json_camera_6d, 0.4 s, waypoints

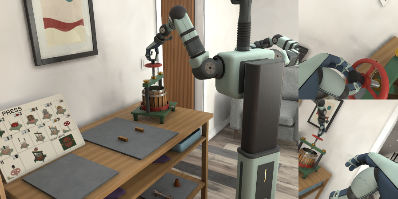R 619 -303 1839, -60 79 5, -78 -60 17, 60, tips 13 3 105, 20 76 105, 5 76 105, -8 34 55. L 22 -253 1696, 4 96 29, 88 10 -46, 23, tips 14 -22 104, 20 -58 105, 4 -56 104, -9 -34 53. Base. Camera 643, -5 -95 -30
{"right": {"position": [0.619, -0.303, 1.839], "rotation": [-0.166, -0.060, -0.984, -0.779, -0.604, 0.168], "gripper": 0.060, "thumb": [0.013, 0.003, 0.105], "index": [0.020, 0.076, 0.105], "middle": [0.005, 0.076, 0.105], "ring": [-0.008, 0.034, 0.055]}, "left": {"position": [0.022, -0.253, 1.696], "rotation": [0.471, -0.272, 0.839, 0.881, 0.099, -0.463], "gripper": 0.023, "thumb": [0.014, -0.022, 0.104], "index": [0.020, -0.058, 0.105], "middle": [0.004, -0.056, 0.104], "ring": [-0.009, -0.034, 0.053]}, "base": [0.000, 0.000, 0.000]}

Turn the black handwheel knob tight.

{"right": {"position": [0.618, -0.303, 1.839], "rotation": [-0.166, -0.059, -0.984, -0.780, -0.603, 0.168], "gripper": 0.061, "thumb": [0.013, 0.003, 0.105], "index": [0.020, 0.076, 0.105], "middle": [0.005, 0.076, 0.105], "ring": [-0.008, 0.034, 0.055]}, "left": {"position": [0.021, -0.252, 1.696], "rotation": [0.971, -0.104, 0.214, 0.235, 0.272, -0.933], "gripper": 0.008, "thumb": [0.014, -0.040, 0.099], "index": [0.019, -0.049, 0.103], "middle": [0.005, -0.048, 0.102], "ring": [-0.009, -0.034, 0.049]}, "base": [0.000, 0.000, 0.000]}
